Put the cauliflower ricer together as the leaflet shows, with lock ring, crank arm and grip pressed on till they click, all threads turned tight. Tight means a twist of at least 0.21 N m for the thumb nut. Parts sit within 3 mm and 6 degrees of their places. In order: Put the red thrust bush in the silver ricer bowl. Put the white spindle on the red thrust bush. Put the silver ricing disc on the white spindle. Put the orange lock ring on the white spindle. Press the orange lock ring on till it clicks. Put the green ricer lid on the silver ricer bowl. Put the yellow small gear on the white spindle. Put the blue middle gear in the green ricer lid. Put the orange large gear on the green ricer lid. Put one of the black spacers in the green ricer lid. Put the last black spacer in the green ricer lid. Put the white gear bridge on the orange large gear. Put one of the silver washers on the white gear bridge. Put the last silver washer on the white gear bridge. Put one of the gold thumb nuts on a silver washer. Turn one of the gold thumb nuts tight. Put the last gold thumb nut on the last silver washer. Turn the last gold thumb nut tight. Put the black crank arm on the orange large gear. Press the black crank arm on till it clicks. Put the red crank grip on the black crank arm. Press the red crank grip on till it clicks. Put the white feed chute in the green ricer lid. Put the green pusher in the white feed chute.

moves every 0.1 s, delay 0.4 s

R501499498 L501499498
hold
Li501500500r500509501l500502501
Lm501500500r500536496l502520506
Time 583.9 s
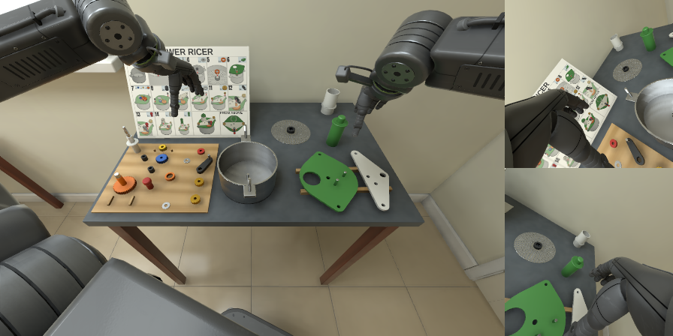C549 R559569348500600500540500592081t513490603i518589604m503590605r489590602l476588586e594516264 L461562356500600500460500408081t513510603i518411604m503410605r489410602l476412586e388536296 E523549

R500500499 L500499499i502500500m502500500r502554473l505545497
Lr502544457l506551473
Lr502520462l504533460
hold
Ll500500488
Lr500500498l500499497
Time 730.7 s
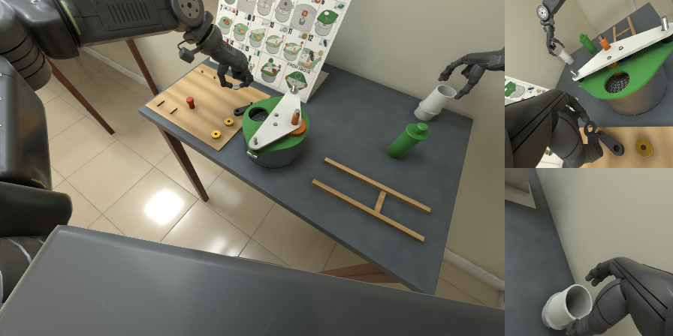C560 R636593369500600500498500600063t513502604i520577606m505577605r491533555l482533550e609546278 L487592366499600501400499500009t515475591i515445591m506462553r491464547l482465543e412535314 E510560

L517480435e495477487
L516487436e498478489
L514500444e501485494
L510513456e504492499
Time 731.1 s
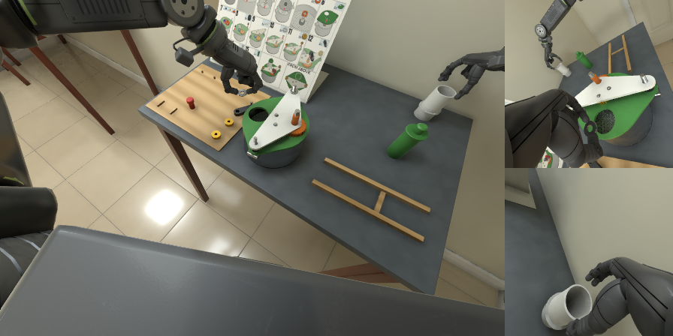C560 R636593369500600500497500600063t513502604i520577606m505577605r491533555l482533550e609546278 L493580345499600501400499500009t515475591i515445591m506462553r491464547l482465543e406526309 E510560

L506523472e505499503
L503526485e505504506
L501520494e503504505
hold
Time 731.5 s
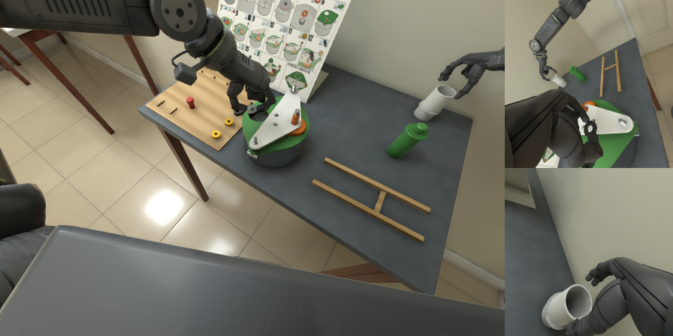C560 R636593369500600500497500600063t513502604i520577606m505577605r491533555l482533550e608546278 L498575326499600501400499500009t515475591i515445591m506462553r491464547l482465543e405519305 E510560

L499505498
Lt499493497
hold
hold
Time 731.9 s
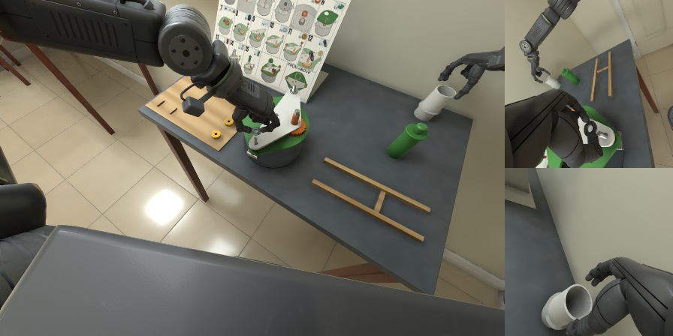C560 R636593369500600500497500600063t513502604i520577606m505577605r491533555l482533550e608546278 L500583319500600500400500500009t515475591i515445591m506462553r491464547l482465543e406519306 E510560

hold
L499499499
hold
L499499500
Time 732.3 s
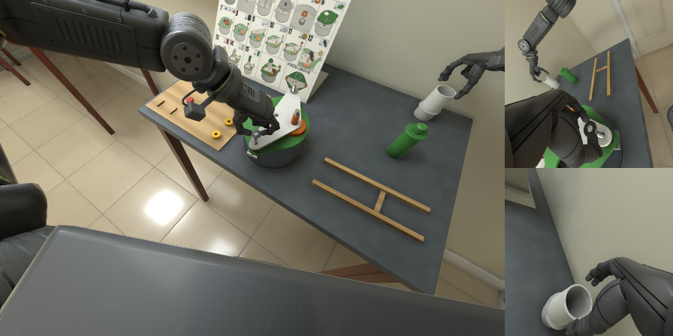C560 R636593369500600500498500600063t513502604i520577606m505577605r491533555l482533550e609546278 L500584319500600500400500500009t514475591i515445591m506462553r491464547l482465543e407519306 E510560

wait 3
L499503499
L498507498
L498510498
L498512499
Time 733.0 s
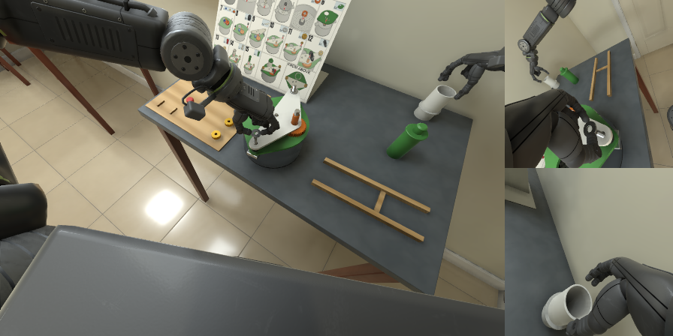C560 R636593369500600500498500600063t513502604i520577606m505577605r491533555l482533550e608546278 L499584319500600500400500500009t513475591i515445591m506462553r491464547l482465543e406519306 E510560

L499512499
L499513499
L500513499
L499513499
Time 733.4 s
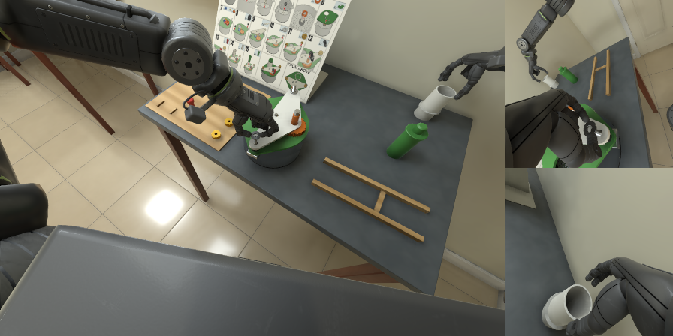C560 R636593369500600500498500600063t513502604i520577606m505577605r491533555l482533550e608546278 L499586319500600500400500500009t513475591i515445591m506462553r491464547l482465543e406520306 E510560

L499509499
hold
hold
hold
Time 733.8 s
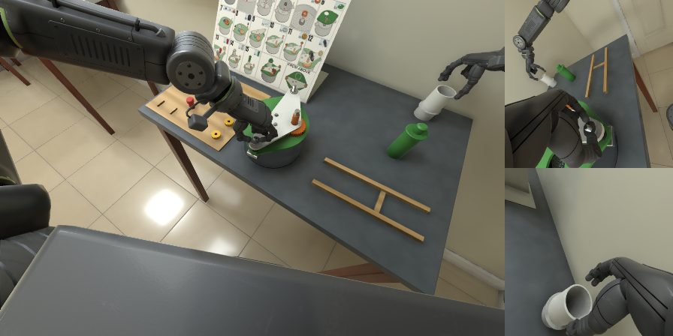C560 R636593369500600500498500600063t513502604i520577606m505577605r491533555l482533550e608546278 L499590319500600500400500500009t513475591i515445591m506462553r491464547l482465543e407521308 E510560

Lt501495498i501505498
L499500499t500498499i500502499
Lt500501500i500499500
L499499499t500502500
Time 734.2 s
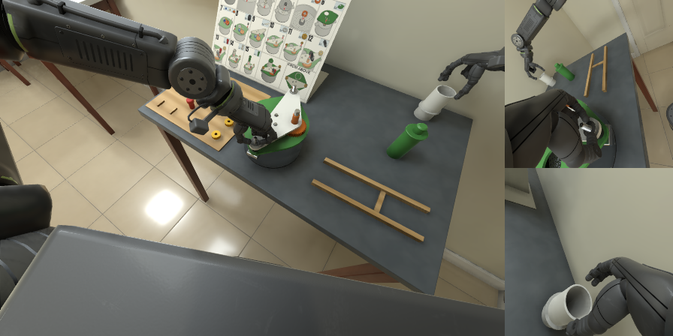C560 R636593369500600500498500600063t513502604i520577606m505577605r491533555l482533550e609546278 L499592319500600500400500500009t513475590i515445591m506462553r491464547l482465543e407522308 E510560

Lt500503500i500498500
L500498499t500501500i500499500
L500492499t500503500i500497500
L499485499t500509501i499492500m500501503r500500502l500501502
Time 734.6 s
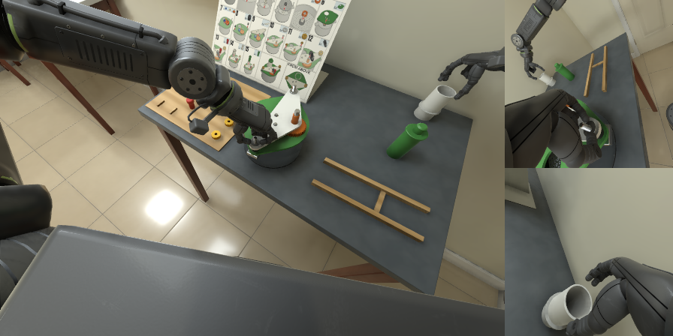C560 R636593369500600500498500600063t513502604i520577606m505577605r491533555l482533550e608546278 L499592319500600500400500500009t513475590i515444591m506462553r491464547l482465543e407522308 E510560

L499473499t500510501i499492500m500501506r500501503l501502503e497492494
L499465499t500507500m500501506r500502504l500502505e495489492
L499462499m500500505r500501505e496487491
L499465498m500500504r500500503l500500503
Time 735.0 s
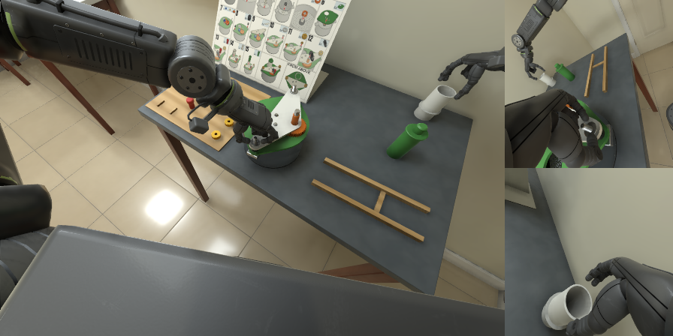C560 R636593369500600500498500600063t513502604i520577606m505577605r491533555l482533550e608546278 L499591319500600500400500500013t513478590i514442591m506462553r491464547l482465543e407522308 E510560

L499476498r500499503
Lr500500502l501500501
L499494499l501500501
hold
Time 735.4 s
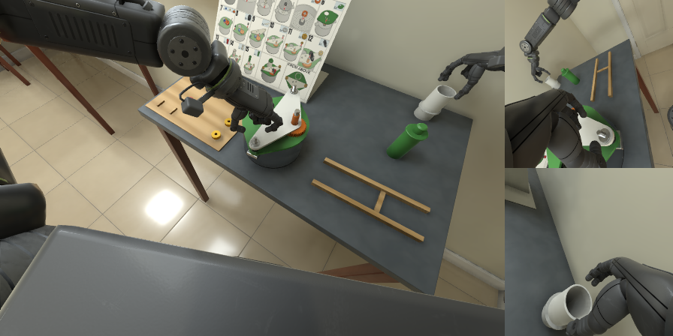C560 R636593369500600500498500600063t513502604i520577606m505577605r491533555l482533550e609546278 L499581319500600500400500500025t513487590i514435591m506463560r491466553l482467548e406519306 E510560

hold
hold
hold
Lt500502504i500497505m499500504
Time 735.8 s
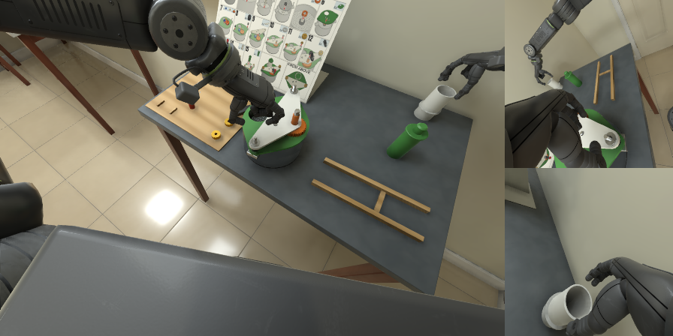C560 R636593369500600500498500600063t513502604i520577606m505577605r491533555l482533550e608546278 L499576319500600500400500500025t513487590i514435591m506463562r491466555l482467549e405517304 E510560

Lt501507510i501489511m499496519
Lt502515513i503482513m499477537
Lt500520509i504481507m500456537
Li505491502m500453522
Li504495500m502468506
Lt499504499m501485500
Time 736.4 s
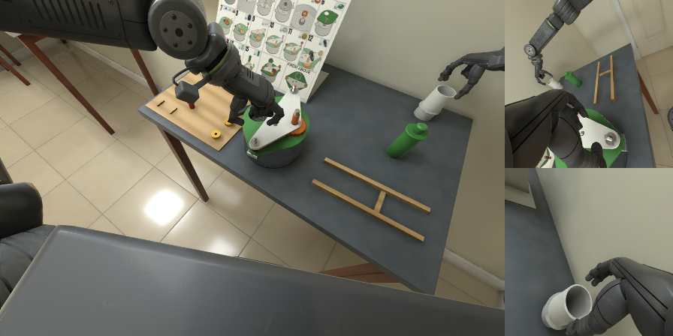C560 R636593369500600500498500600063t513502604i520577606m505577605r491533555l482533550e608546278 L499576319500600500400500500030t513489595i513430597m505464569r491466555l482467550e405517304 E510560

hold
hold
L498487500500499500500
L496475502500497500500t500497501i500507501m500503500
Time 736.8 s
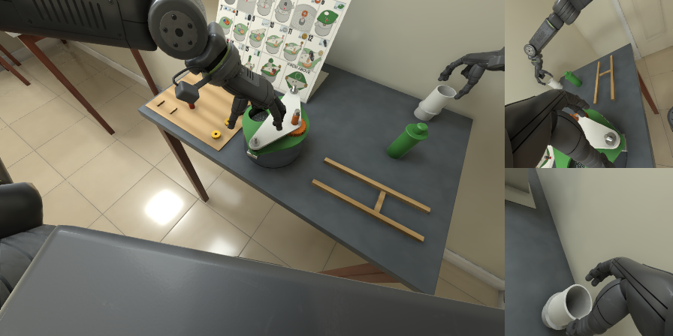C560 R636593369500600500498500600063t513502604i520577606m505577605r491533555l482533550e608546278 L499576319500600500400500500081t513509604i519413604m505416606r491466555l482467550e405517304 E510560

L488470510500494500500t500492501i500512501m500508499
L479475518500490499500t500489501i500515501m500511500
L468490528500485499500t500489500i500513500m500512500e479505485
L460506535500481500500t500488500i500512500m500512500e477510485
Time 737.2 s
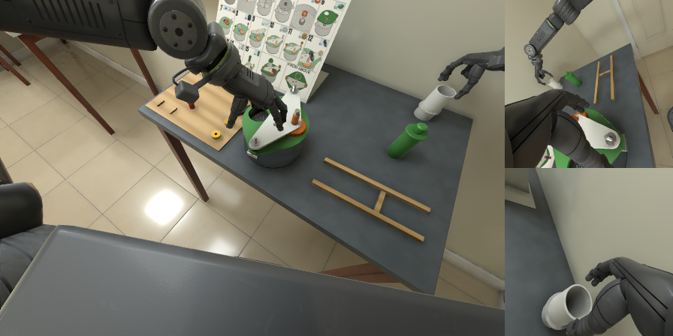C560 R636593369500600500498500600063t513502604i520577606m505577605r491533555l482533550e608546278 L499575319500600500400500500081t513511603i520411604m505410606r491466555l482467550e405517304 E510560

L458521537500479500500t500488500i500507500m500512500e478513486
L460531536500477500500t500492500i500505500m500511500e480516489
L464538533500477500500t500495500i500504500m500505500e482523494
L467544529500476500500t500496500m500504500e484529497
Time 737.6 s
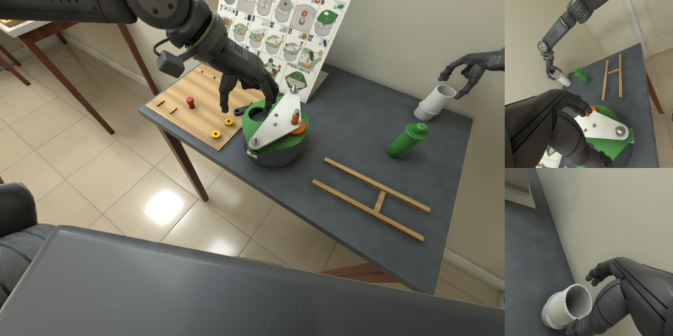C560 R636593369500600500498500600063t513502604i520577606m505577605r491533555l482533550e608546278 L494567324500600500400500490063t513500604i520427605m505421605r491466555l482467550e400517300 E510560

L470550526501476501500t500496500e487532500
L474556522501477501500i500502500m500502500e490533502
L480560517501479500500t500493499i500504499m500504499r500500499l500500499e496533506
L486561512501482500500t500499500i500499500m501500500r500500501l500500501
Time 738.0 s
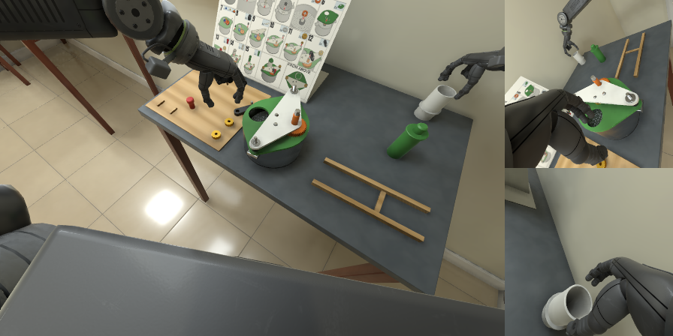C560 R636593369500600500498500600063t513502604i520577606m505577605r491533555l482533550e609546278 L482576336501600499406500467042t513489604i520435605m505435605r491466555l482467550e393522296 E510560

L492554506501488500500i500498500m500499500l500500501
L496543502r500500501
L499528499
hold
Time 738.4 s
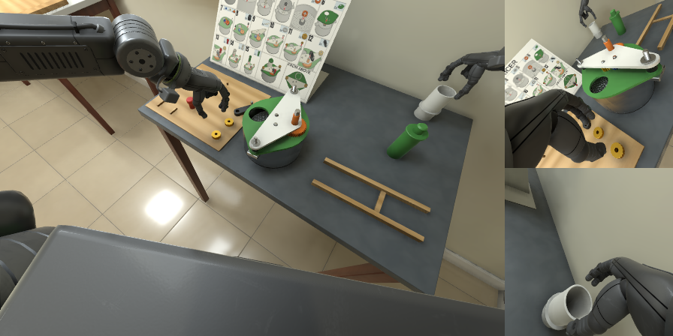C560 R636593369500600500498500600063t513502604i520577606m505577605r491533555l482533550e609546278 L473592344500600499417500444034t513484604i520438605m505437605r491466555l482467550e390532296 E510560

hold
hold
hold
hold
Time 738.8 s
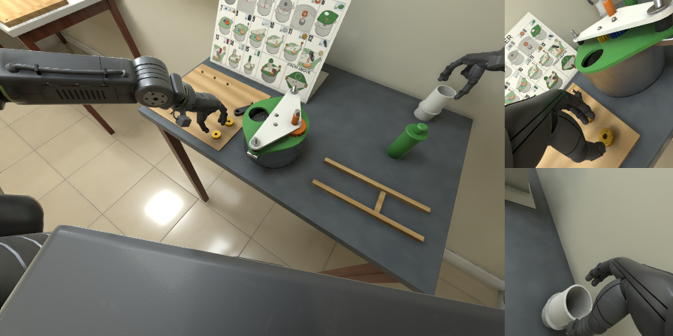C560 R636593369500600500498500600063t513502604i520577606m505577605r491533555l482533550e609546278 L471607346500600500423500436035t513484604i520436605m505437605r492466556l482467550e390538298 E510560

hold
L498508498500499500500
L497516498
L497520498
L498519498
L499513498
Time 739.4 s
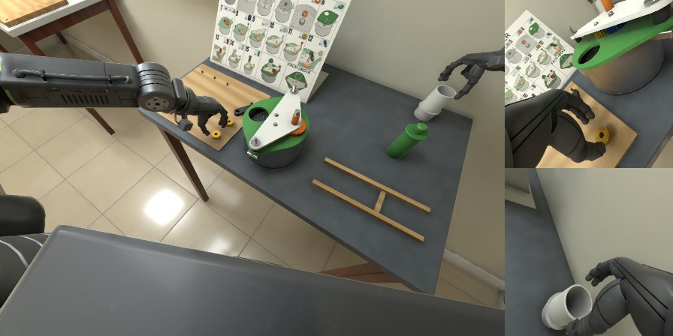C560 R636593369500600500498500600063t513502604i520577606m505577605r491533555l482533550e609546278 L471609346500600500423500436035t513485604i520436605m505436605r492466556l482467550e390539299 E510560

hold
hold
L500501499t500497500i500502500m500502500
Lt500491500i500508500m500508500
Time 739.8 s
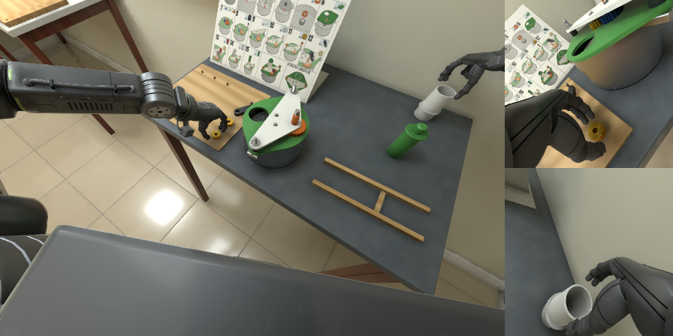C560 R636593369500600500498500600063t513502604i520577606m505577605r491533555l482533550e609546278 L471614345500600500424500435035t513485604i520436605m505436605r492466556l482467550e390542299 E510560

Lt500496500i500504500m500504500
Lt500495499r500500499l500500499
Lt501490498i500504499m500504499r500500497l500500498
Lt501488497i499505499m500506498l501500498
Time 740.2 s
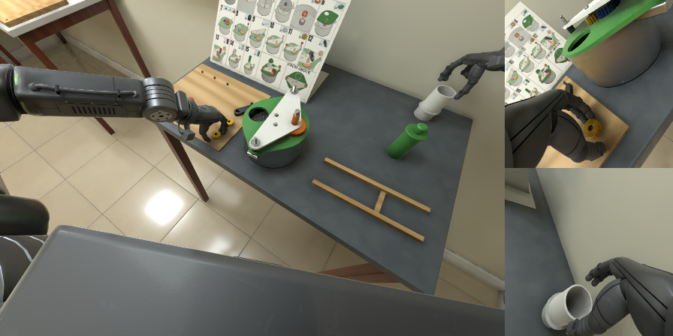C560 R636593369500600500498500600063t513502604i520577606m505577605r491533555l482533550e609546278 L470616345500600500424500435035t513484604i520437605m505437605r492466556l482467550e391543299 E510560

L500498499i499506499l501500498
L500490499500499500500m500506498r500500498l501500498
L500479499500497500500r500500498e498496497
L503463500500492500500r500500498l500500498e497492496
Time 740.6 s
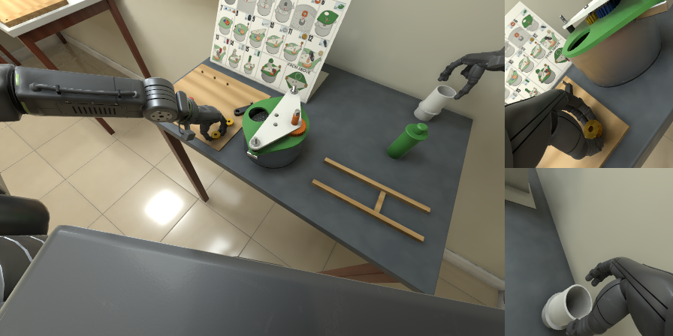C560 R636593369500600500498500600063t513502604i520577606m505577605r491533555l482533550e609546278 L471616345500600500424500435024t513477604i520441605m505441605r492466555l482467550e391543300 E510560

L507450501500487500500r500500498l500500498
L514441503500483500500
L519439505500479500500t500490498r500500498l500499498
L525441507500477500500
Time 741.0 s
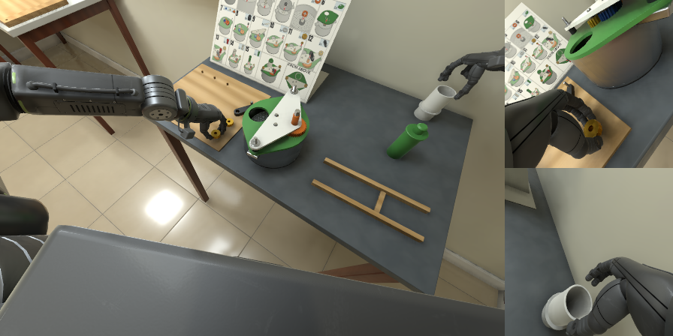C560 R636593369500600500498500600063t513502604i520577606m505577605r491533555l482533550e609546278 L471614345500600500425500434022t513477604i520442605m505442605r492466552l483467547e390542299 E510560

L530444508500476500500e532468521
L534449509500476500500t500490497i500505499r500499498l500499499e538466523
L536453509500476500500e546461522
L539458510500476500500e551462521
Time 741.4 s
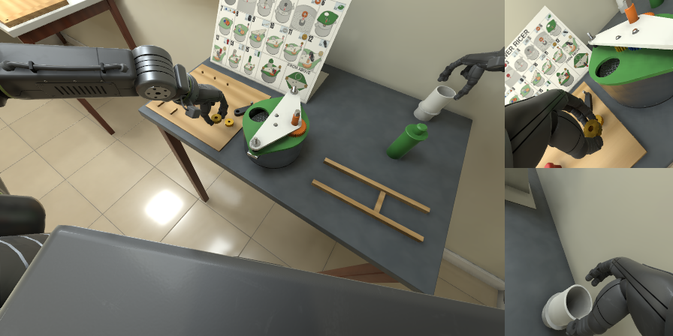C560 R637594369500600500498500600063t513502604i520577606m505577605r491533555l482533550e609546278 L474598346500600500437500423022t513477604i520442605m505442605r492466550l482467545e391537299 E510560

L541462511501476500500e556464519
L543466512501476500500e562462515
L546469512501476500500r500499499l500500499e569458509
L550474513501476500500e577455501
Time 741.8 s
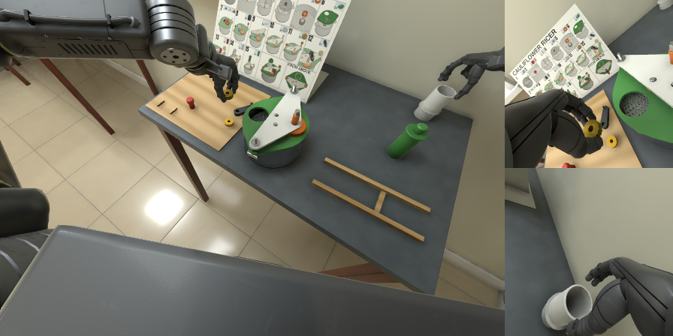C560 R636593369500600500498500600063t513502604i520577606m505577605r491533555l482533550e609546278 L484581349500600499459499409022t513477604i520442605m505442605r492465548l482465543e402527306 E510560

L553479514501476500500e584459496
L556489515501477500500e587476497
L557501516501477500500e584496500
L548520514501479500500e573514505
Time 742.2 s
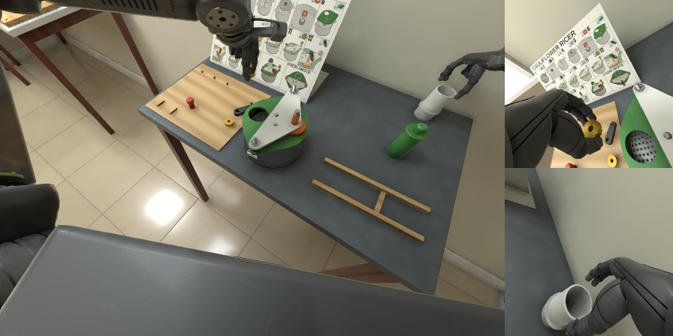C560 R636593369500600500498500600063t513502604i520577606m505577605r491533555l482533550e609546278 L498570354500600499485499401022t513477604i520442605m505442605r492465547l482465543e421514311 E510560

L536536510501482499500e558524508
L520542505501488499500e538524508
L509539501
L502526499
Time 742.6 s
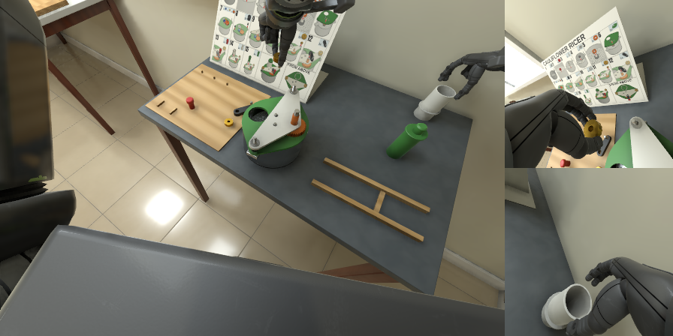C560 R636593369500600500498500600063t513502604i520577606m505577605r491533555l482533550e608546278 L515565359499600499511499401022t513477604i520442605m505442605r492464547l481465542e447504311 E510560

hold
hold
hold
hold
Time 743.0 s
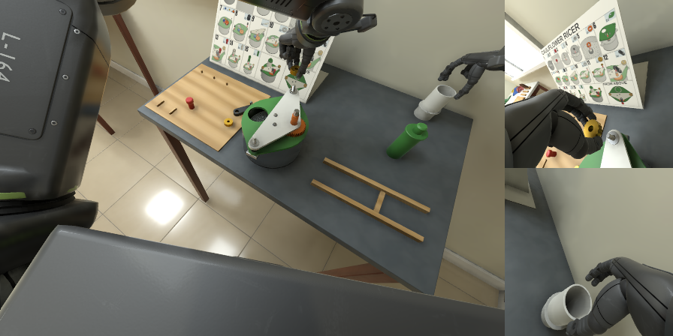C561 R636594369500600500498500600063t513502604i520577606m505577605r491533555l482533550e608546278 L524577361500600499527500404022t513477604i520442605m505442605r492464547l481465542e461511312 E510560

hold
L499503499501500499500
L499507498503500499500
L499510498
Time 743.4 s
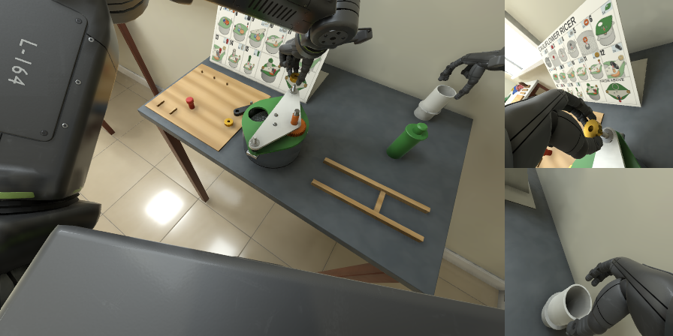C560 R636593369500600500498500600063t513502604i520577606m505577605r491533555l482533550e608546278 L525580361500600500527500404022t513477604i520442605m505442605r492464547l481465542e462512313 E510560

L499512498
L499513499
L498512499
L498509499
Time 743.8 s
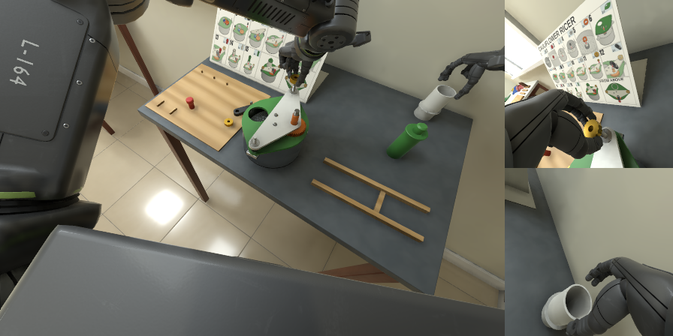C560 R636593369500600500498500600063t513502604i520577606m505577605r491533555l482533550e608546278 L525582361501600501527501404022t513477604i520442605m505442605r492464547l481465542e462513313 E510560

hold
hold
hold
L498500499500522499500
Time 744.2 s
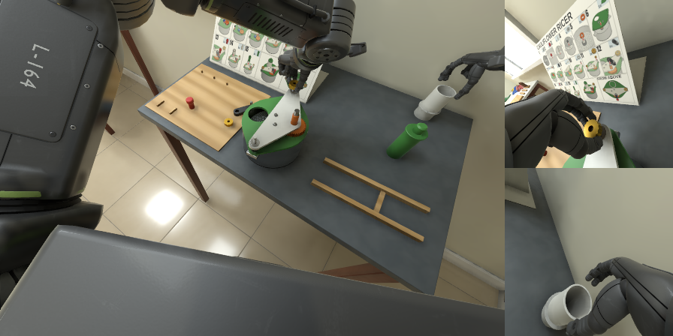C560 R636593369500600500498500600063t513502604i520577606m505577605r491533555l482533550e608546278 L525586361501600502527502404022t513477604i520442605m505442605r492464547l481465542e463514314 E510560

L498500499499544499500e453517515
L497499499500561499500
L497500500500568499500
L498499500501571499500
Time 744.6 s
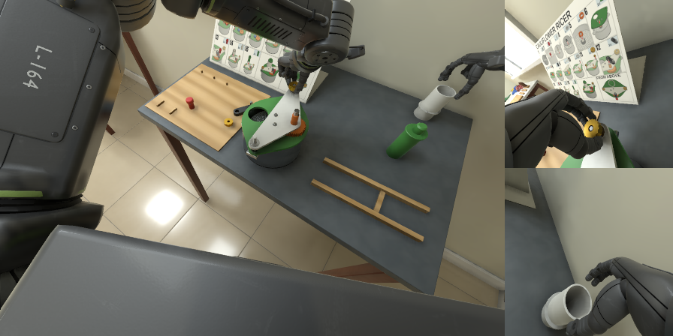C560 R636593369500600500498500600063t513502604i520577606m505577605r491533555l482533550e608546278 L525586361501600502526502403022t513477604i520442605m505442605r492464547l481465542e463515314 E510560

L498499500501571499500
L499499501501571499500
L499499501501570498500
L499499502501570497500
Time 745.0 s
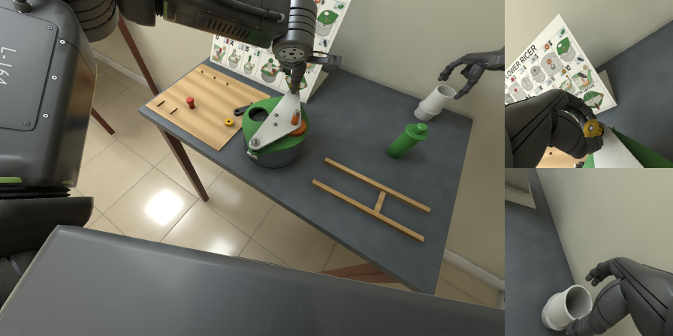C560 R636593369500600500497500600063t513502604i520577606m505577605r491533555l482533550e609546278 L525587361502600499464500407021t514476604i520442605m505442605r492464547l481465542e448519318 E510560

L499500501500571497500e524549510
L500500501499572497500
L500500500499570497500i499506498m500504499e565521503
L500500499498553497500
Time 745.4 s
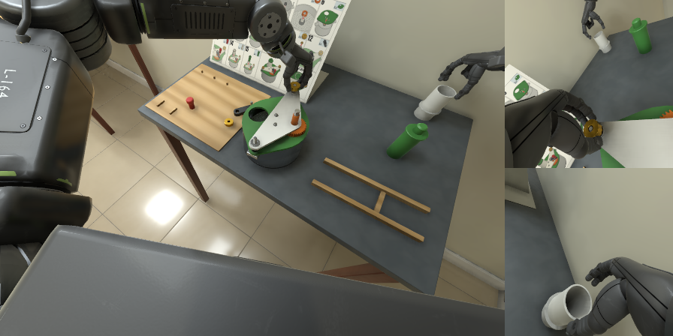C560 R636593369500600500498500600063t513502604i520577606m505577605r491533555l482533550e609546278 L525586361499600498409499458021t513476604i520442605m505442605r492464547l481465542e437531321 E510560

L500499498499532497500
hold
hold
hold
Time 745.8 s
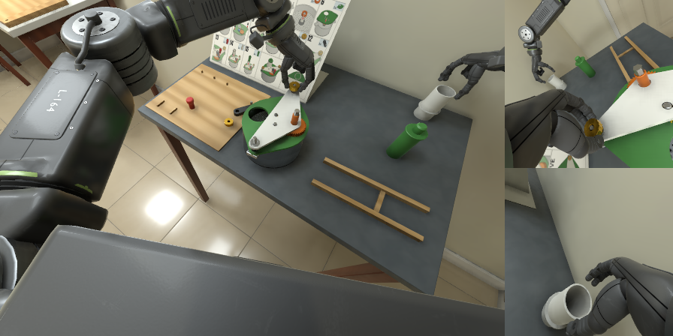C560 R636593369500600500498500600063t513502604i520577606m505577605r491533555l482533550e608546278 L525587362499600498405499531021t515476604i520442605m505443605r492464547l481465542e446544324 E510560

hold
Lt498492498i499505499m500503499
L499498498t499497500i500502500m500501500
Lt500501500i500499500m500499500
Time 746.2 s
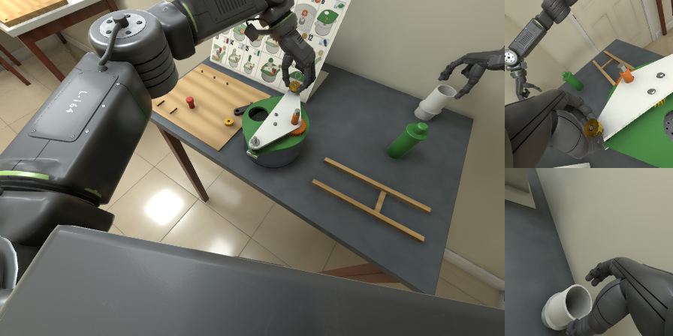C560 R636593369500600500498500600063t513502604i520577606m505577605r491533555l482533550e608546278 L525586362501600497413502549021t515476604i520442605m505443605r492464547l481465542e455544323 E510560

hold
L499499499t500501500i500498500m500498500
L499499499500497500500t500502500i500497500m500497500
L498499498501479501500
L497499497503459501500i500499500e453484501
L496499496503444501500i500501500
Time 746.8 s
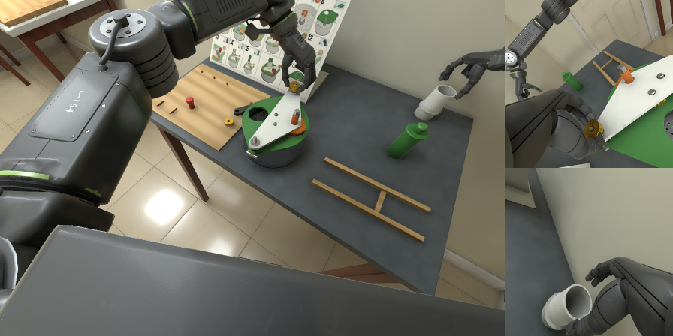C561 R636593369500600500498500600063t513502604i520577606m505577605r491533555l482533550e608546278 L525586362500600497413502549025t515479604i520441605m505442605r492464547l481465542e455544323 E510560

L497499495502436500500t499502500i500501500r500501501l501501502
L499499495501433498500t498502500i500500501m500499500r500501505l501501504e475450489
L500499496500433497500t498502500i500499500r500501505l500501503e498438485
L500499497500433497500r500501503l500501502e518435481
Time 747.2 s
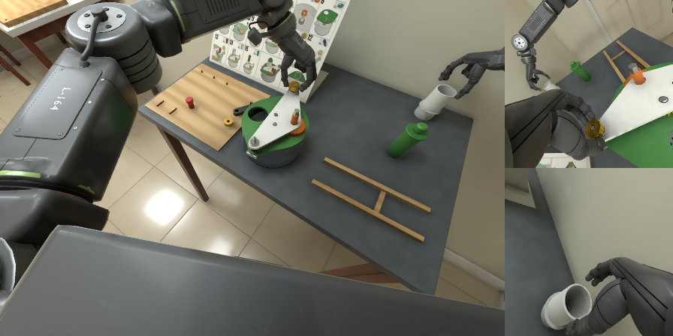C561 R636593369500600500497500600063t513502604i520577606m505577605r491533555l482533550e608546277 L525586362498600500403499525029t515480604i520438605m505439605r492464547l481465542e449542323 E510560

L499499497500433497500t499501500r500500502l500500501e530449483
L499498499501432498500l500500501e533474490
L499498500502431498500r500500502l500500501e532502501
L500497501502431499500t500501500l500500501
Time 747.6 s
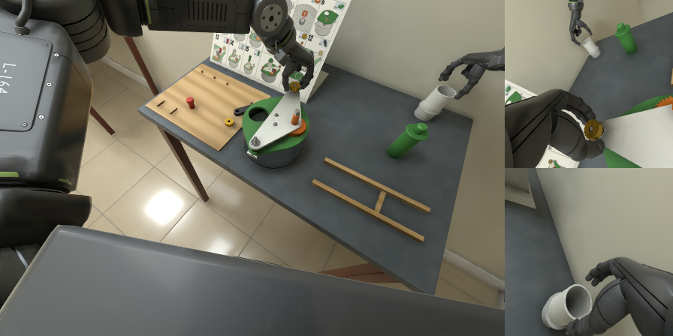C560 R636593369500600500497500600063t513502604i520577606m505577605r491533555l482533550e609546278 L525587361498600500411498454031t513482604i520438605m505438605r492466551l482466546e439528321 E510560

L500498501502430499500t500498500i500502500m500502500r500500503l501501503
L500498500501430500500t500495500i500504500m500504500e559505493
L500499498501434500500m500504500e562505489
L500499497501452501500t500501500i500504500m500504500
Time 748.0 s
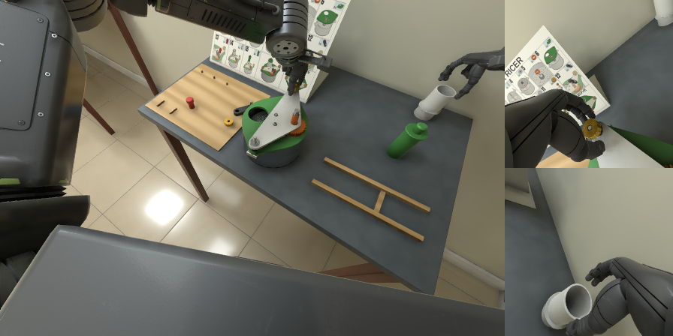C560 R636593369500600500498500600063t513502604i520577606m505577605r491533555l482533550e608546278 L525587361499600499464498407032t513483604i520438605m505438605r492466553l482467547e447516317 E510560

L500498497501472501500i500504500m500504500
Lt501500500i500502500m500501500
L498500498499499500500t500494499i499500500m500501499
L498500498499522500500t501489498i499502499m500503498r500500498l500499499
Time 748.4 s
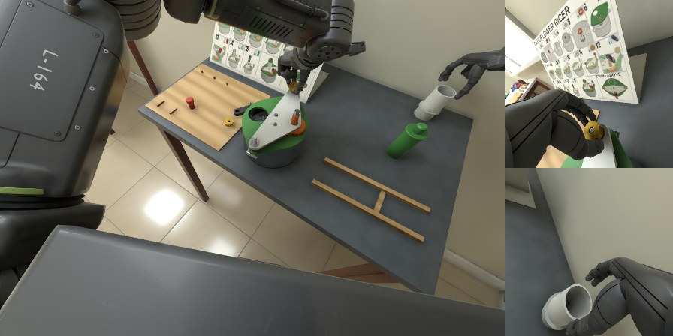C560 R636593369500600500498500600063t513502604i520577606m505577605r491533555l482533550e608546278 L525586362501600500536499407026t512480604i520442605m505442605r492466555l482468550e462518316 E510560

L498500498500546500500t501489498i499503499m500504499l500500498
L498499498500563500500t500492498r500500497
L497499498500572499500t499491498i499504499m500505499l501500498
L497499498500576499500r500500498l501500498
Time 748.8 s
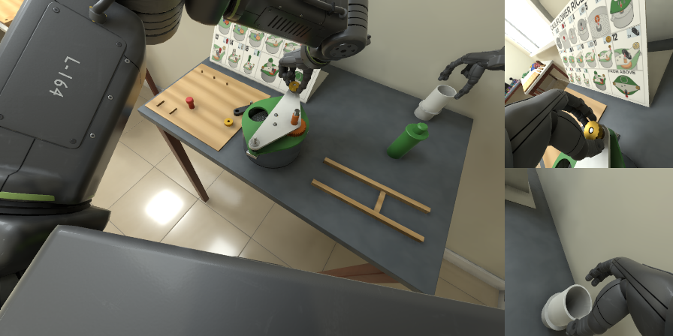C561 R636593369500600500497500600063t513502604i520577606m505577605r491533555l482533550e608546278 L525586361500600500549500413024t513479604i520443605m505442605r492466555l483468550e469518314 E510560

L498499498500577499500t499490498i500506499m500506498r500500498
L497499498501576499500i500506499r499500498l500500498
L497499499501573498500
L497499500501572498500t499492498r500500498l500500498
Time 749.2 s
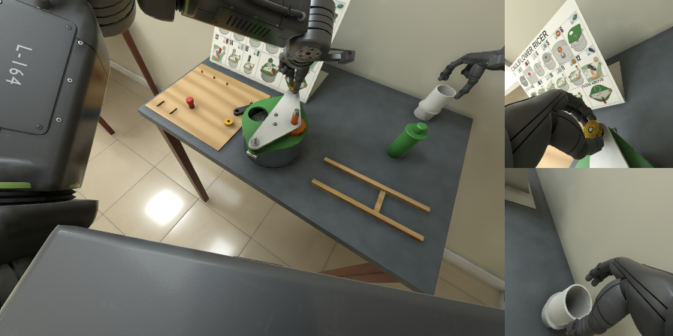C560 R636593369500600500497500600063t513502604i520577606m505577605r491533555l482533550e608546278 L525586362499600499485499401022t514478604i520443605m505443605r492466552l483467547e455517317 E510560

L497499501501573498500
L497499501500574497500e523548510
L498499500499576497500r500499498l500499499
L498499499498561496500
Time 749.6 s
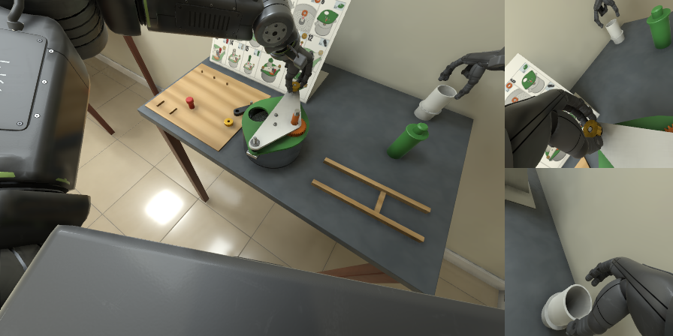C561 R636593369500600500498500600063t513502604i520577606m505577605r491533555l482533550e608546277 L525586361498600499418497443022t513477604i520443605m505442605r491466550l483467545e439526320 E510560

L498499498498539496500
hold
Lt498492498r499499499l500499500
Lt498495499i499505499m500505499
